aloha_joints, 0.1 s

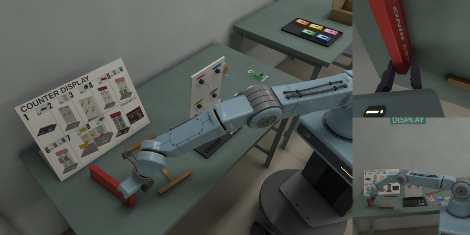R joints 6 81 -11 40 4 41 -143, 836 -124 44, 41 -8 -91, -82 -47 -33, 32. Torso joints 530. Base. Camera 897 359 850, -29 -65 -70, -91 41 0
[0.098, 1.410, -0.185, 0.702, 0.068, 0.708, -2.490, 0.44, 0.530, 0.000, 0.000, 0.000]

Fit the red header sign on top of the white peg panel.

[0.098, 1.404, -0.184, 0.711, 0.068, 0.705, -2.490, 0.02, 0.530, 0.000, 0.000, 0.000]
